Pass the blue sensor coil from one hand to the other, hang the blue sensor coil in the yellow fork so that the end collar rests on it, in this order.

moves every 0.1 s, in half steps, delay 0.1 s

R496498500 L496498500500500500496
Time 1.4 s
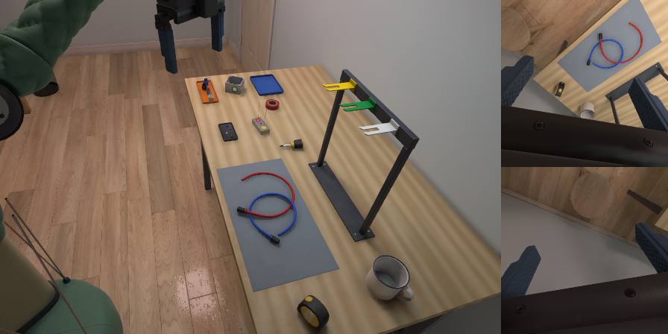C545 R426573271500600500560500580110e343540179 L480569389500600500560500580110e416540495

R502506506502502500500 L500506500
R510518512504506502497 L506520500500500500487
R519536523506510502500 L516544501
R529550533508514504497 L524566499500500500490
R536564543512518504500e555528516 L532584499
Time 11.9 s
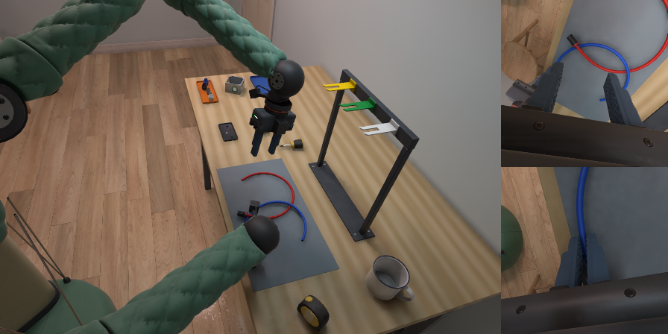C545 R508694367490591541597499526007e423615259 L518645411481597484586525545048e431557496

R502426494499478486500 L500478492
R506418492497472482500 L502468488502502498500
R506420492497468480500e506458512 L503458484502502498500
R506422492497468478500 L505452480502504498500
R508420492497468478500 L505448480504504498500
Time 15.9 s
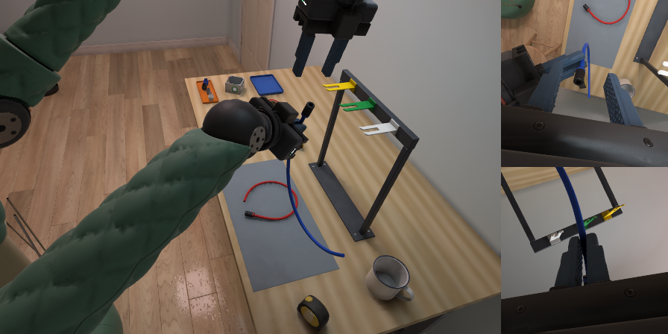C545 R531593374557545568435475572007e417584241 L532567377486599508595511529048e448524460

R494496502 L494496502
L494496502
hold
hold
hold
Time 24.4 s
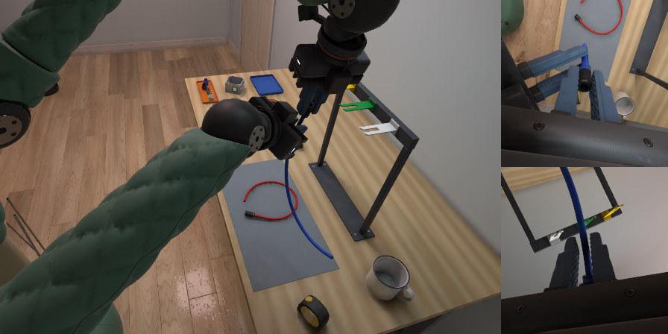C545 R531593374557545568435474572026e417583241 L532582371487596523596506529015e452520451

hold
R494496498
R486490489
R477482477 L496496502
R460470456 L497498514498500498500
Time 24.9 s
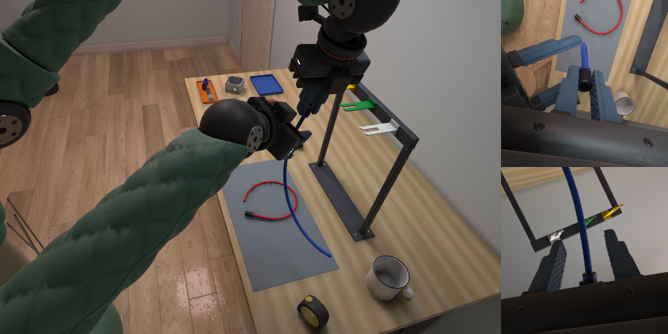C545 R530592373557545568435475572045e417583240 L532582371487596523596506529015e452520451

R444466438 L501504528496500498500
R433470421 L506510556494500496500e500534538
R429478415 L511518580492500496500e494550558
R433486417 L512522595488500494500
R439492424 L516526603488500494500
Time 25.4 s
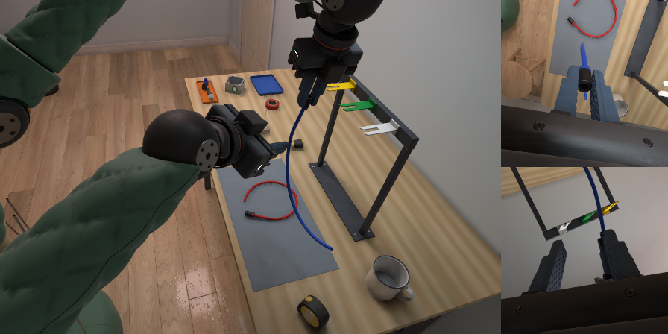C545 R515586354558545568435475572045e407580221 L534586384490598518596505529015e449527462

R450494440 L518524607488500494500
R468496461 L516524605490500494500
R483496481 L514522599490500494500e486578557
L512522593492500494500e474538541
L512520591492500494500e465508531
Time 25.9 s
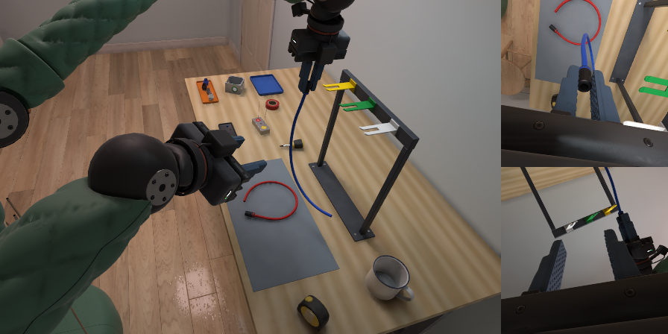C545 R506585343558545568435475572045e398581207 L539593410495600507596503528015e443551484

L510516588492500494500e461486522
R494496498 L507512574492500494500e471494517
L504506550
L501504526498500498500
R500498498
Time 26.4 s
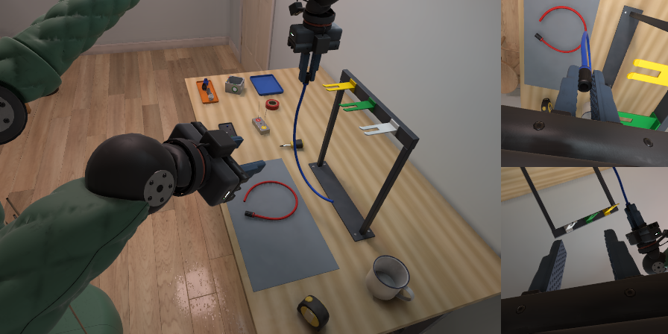C545 R506585343557545568435475572045e398581207 L542598429500600501596500528015e432551492

hold
R496496498 L496494500
R494496500
hold
hold
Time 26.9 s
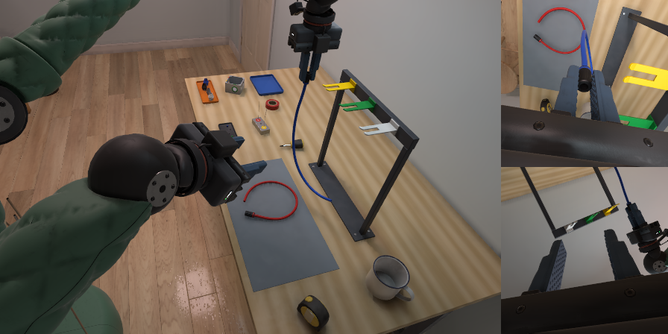C545 R506585343557545568435474572045e398581207 L542598430500600500596500528015e432551492

hold
L496496500
hold
hold
hold
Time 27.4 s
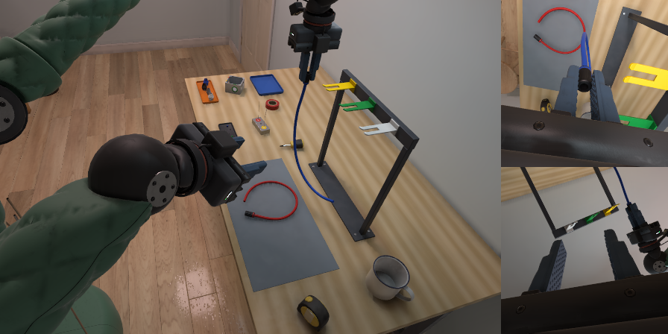C545 R506585343557545568435474572045e398581207 L543598430500600500596500528015e432551492

hold
hold
hold
hold
hold
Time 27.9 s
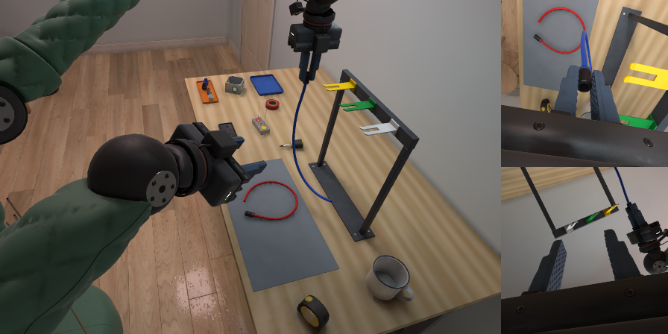C545 R506585343557545568435474572045e398581207 L542598430500600500596500528015e432551492

hold
hold
hold
hold
hold
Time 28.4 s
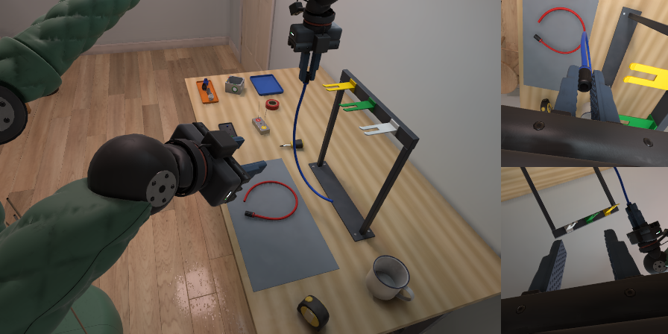C545 R506585343557545568435474572045e398581207 L542598429500600500596500528015e432551492

hold
L506498502498500500500
L520502507494498498500
L539506514492498498500
L553506518490500496500
L551506518
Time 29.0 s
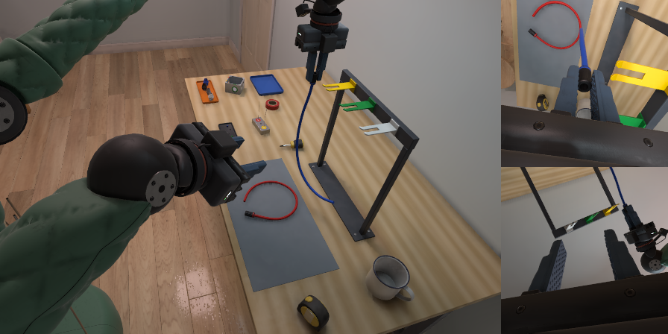C545 R506585343557545568435475572045e398581207 L549599431501600496596501529015e434554492

L539500514e543518478
L532496509e537506475
L530496509e539504474
L528502509e537506473
L528506509498500500500e535504473
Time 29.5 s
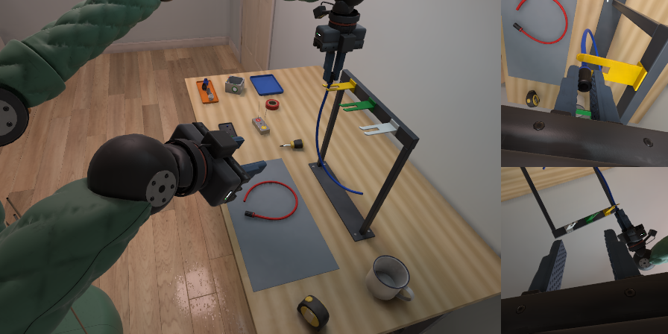C545 R506585343557545568435474572045e398581207 L560600435502600494596500528015e442558489

L516512507
L506512504
L496506502
L494498500
hold
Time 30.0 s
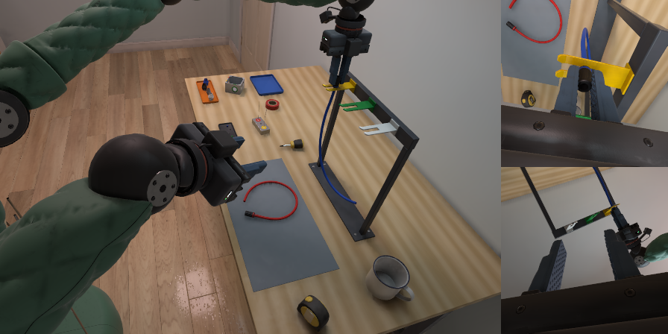C545 R506585343557545568435475572045e398581207 L564603436501600493596501528015e445559487

hold
hold
hold
hold
hold
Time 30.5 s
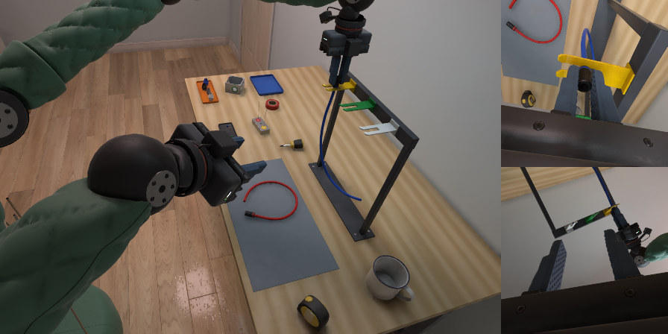C545 R506585343557545568435474572045e398581207 L564603436501600493596501528015e445559487

L496498500500500498531
hold
hold
hold
L494498500500500500500
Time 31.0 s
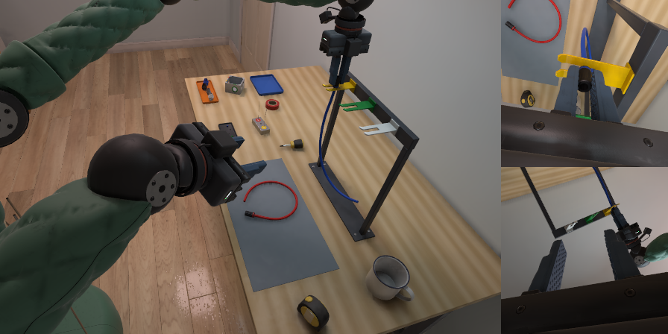C545 R506585343557545568435474572045e398581207 L564603436502600493596500528015e445559487

hold
hold
hold
L494492500
L494482500
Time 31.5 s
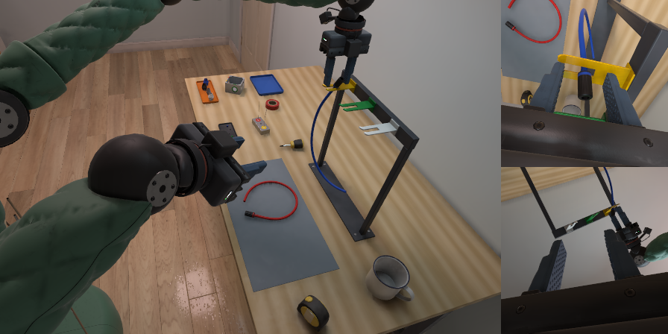C545 R506585343557545568435474572045e398581207 L564604436502600493596500528046e445559487

L494468500500500500506
L484448497
L470434493500500500507e496466488
L445446484e474444495
L423468479e456436502
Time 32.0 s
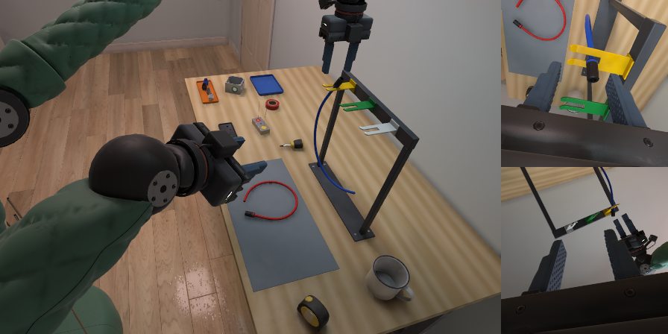C545 R507585343557545568435474572045e398581207 L561593435502600493596500528053e443555486

L411482476e451456512
L411486476e459482518
L429490479e471494515
L453494486
L474496493
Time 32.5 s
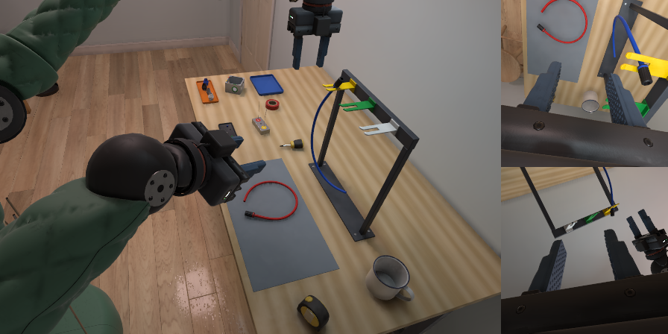C545 R506585343557545568435475572045e398581207 L541590429502600493596500528053e427544492

L486496495
hold
hold
hold
L496496500
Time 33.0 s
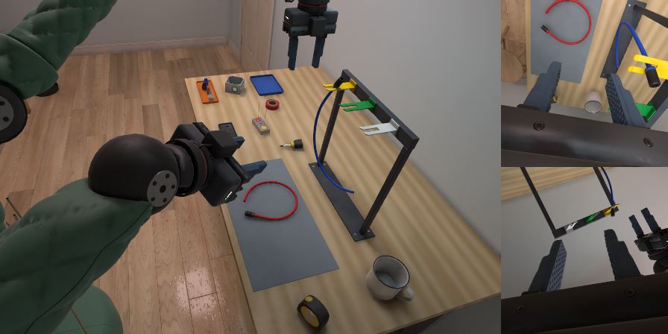C545 R506585343557545568435474572045e398581207 L539590429502600493596500528053e425543492

hold
hold
hold
hold
hold
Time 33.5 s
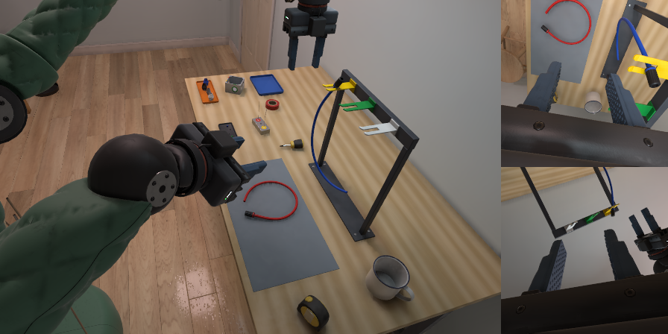C545 R506585343557545568435474572045e398581207 L539590429501600493596500528053e426543492

hold
hold
hold
hold
hold
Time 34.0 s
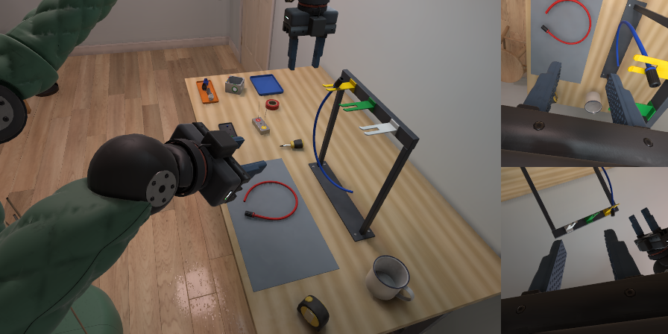C545 R506585343557545568435474572045e398581207 L539590429502600493596500528053e426543492

hold
hold
hold
hold
L486504495500502500500
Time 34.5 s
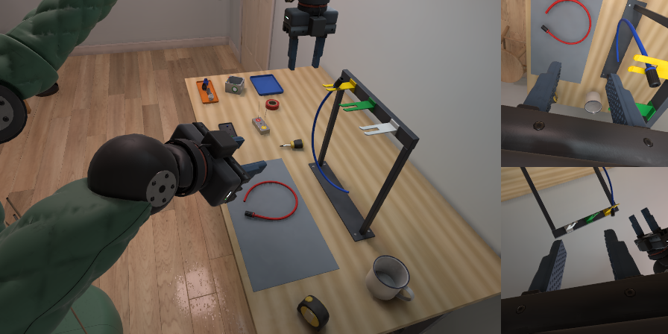C545 R506585343557545568435474572045e398581207 L539590429502600493596500528053e426543492

L472516491500506500500
L453534486502512498500
L437552479502518498500
L433570477502522500500e485516515
R496496500 L437584479502524500500e492516512
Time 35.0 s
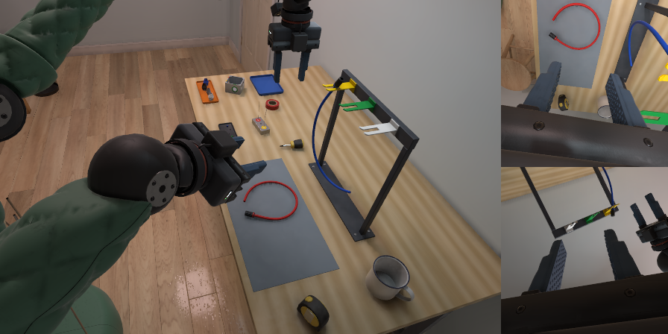C545 R506585343557545568435474572045e398581207 L529599425502600494598499518053e421545496

L449592482502526500500e502522510
L459598486502526500500
L470600491502524500500
L474604493502524500500
L476606493504526500500
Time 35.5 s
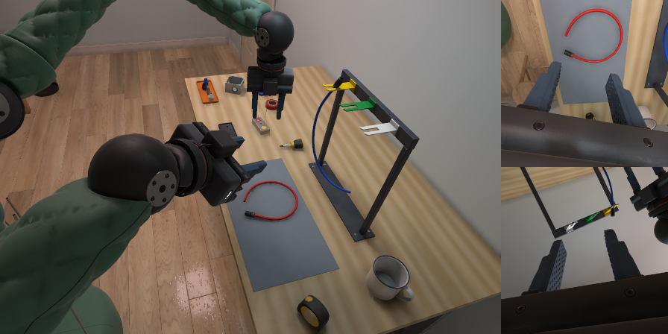C545 R506585343557545568435474572045e398581207 L518626422500600496600499496053e417548499

L476604493504526500500
L476600495502524500500
L476602493502524500500
L478604493502526498500
L478604493502526498500
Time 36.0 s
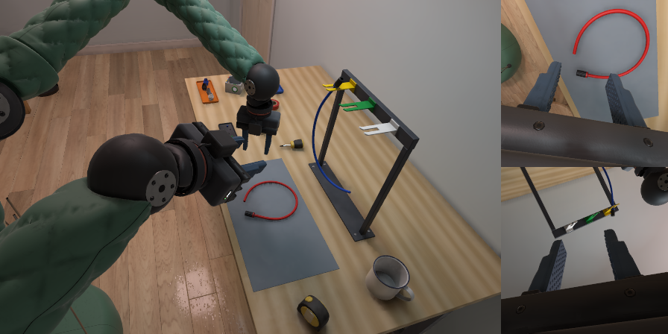C545 R506585343557545568435475572045e398581207 L512657420500600498595500470053e424556499

L478600495502524500500
L480588495502520500500
L484566495502516498500
L488540498502510498500
L492516500
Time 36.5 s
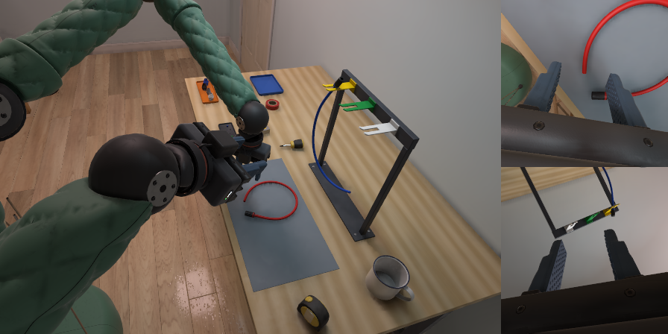C545 R507585343557545568435474572045e398581207 L509678419500600500589500455053e429562498

L496500500500502500500
hold
hold
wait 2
L498498500
L500498500
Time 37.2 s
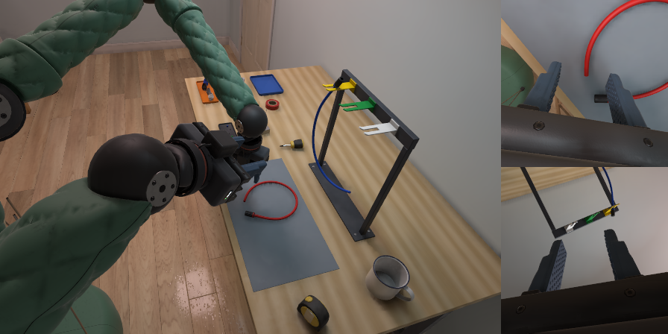C545 R506585343557545568435474572045e398581207 L508679419500600500589500454053e430563498

hold
hold
hold
L498506498500498500496
L498518496500498500482
L500540494500496500500
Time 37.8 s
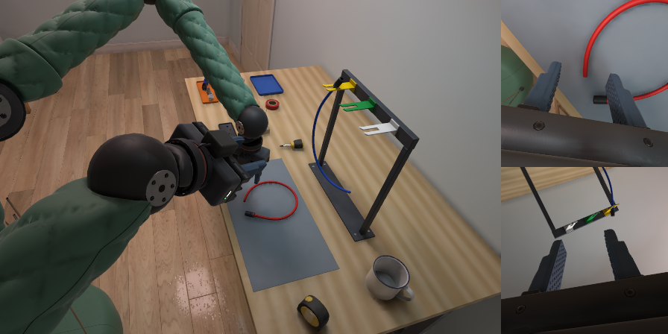C545 R506585343557545568435475572045e398581207 L509681418500600500589501454043e431564498

L502556494500494500483
L500562494
L498556496500498498500
L498540498500498498500
L498522500
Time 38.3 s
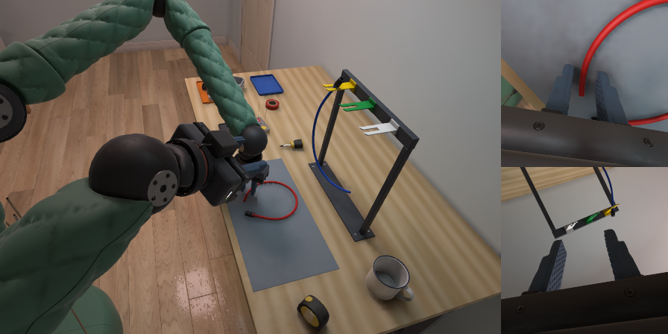C545 R507585343557545568435474572045e398581207 L509696417499600500590501457026e437572497

L498508500
L496500500500500500497
hold
L498498500500500500477
hold
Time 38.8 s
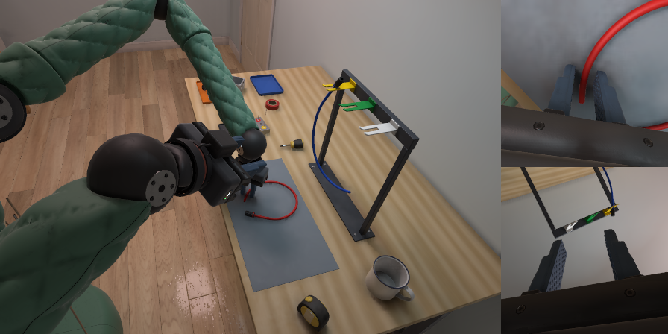C545 R506585343557545568435475572045e398581207 L509698417500600500591500458013e438573496

hold
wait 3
L498496506500506500500
L499496514500512500500
L501494526500520500500
L503492536500528498500
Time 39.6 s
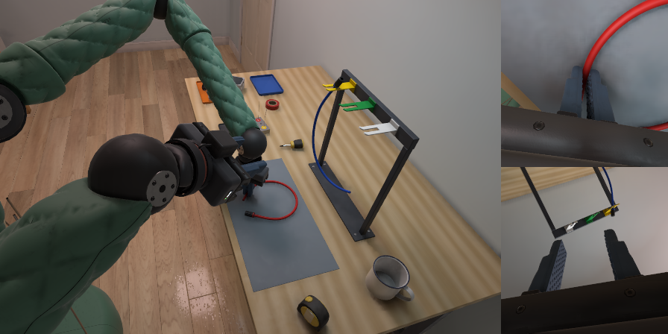C545 R506585343557545568435474572045e398581207 L510698418499600500589500454007e437573496

L502492542500534498500
L500494546500536500500
L502496548500538500500
L502496546500538500500
L502498544502536500500
